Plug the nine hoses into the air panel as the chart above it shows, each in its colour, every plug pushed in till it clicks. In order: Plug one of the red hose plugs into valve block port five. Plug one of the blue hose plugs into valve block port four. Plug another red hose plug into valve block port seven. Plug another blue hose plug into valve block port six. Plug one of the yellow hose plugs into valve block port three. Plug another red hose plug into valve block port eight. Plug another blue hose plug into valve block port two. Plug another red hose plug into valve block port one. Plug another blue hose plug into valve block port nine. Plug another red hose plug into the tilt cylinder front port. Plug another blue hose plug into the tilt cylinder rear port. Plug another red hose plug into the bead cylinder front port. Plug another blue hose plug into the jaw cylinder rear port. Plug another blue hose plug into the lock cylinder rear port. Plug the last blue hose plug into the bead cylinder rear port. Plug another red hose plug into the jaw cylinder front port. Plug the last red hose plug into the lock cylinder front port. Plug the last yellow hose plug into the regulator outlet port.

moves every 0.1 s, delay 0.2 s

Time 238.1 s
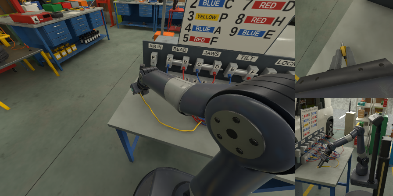C546 R490607368475582552590500544015e538527268

R510460516500520500500
R511469520500519500500
R513477524501519500500
R515483526501519500500
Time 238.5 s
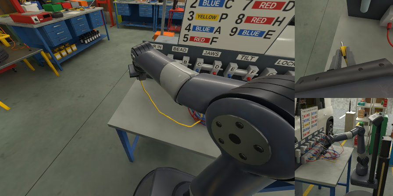C546 R493588375490582556599500517015e537527267

R516488529500519500500
R517493531500519500500
R518501534501517500500
R517507536501515500500
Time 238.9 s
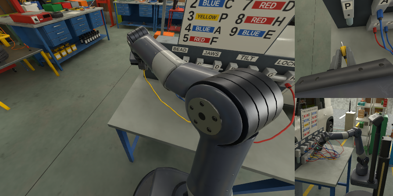C546 R499581387507582556599500488015e533530276

R515513533500510500500
R512517528500505500500
R508515520
R505511512
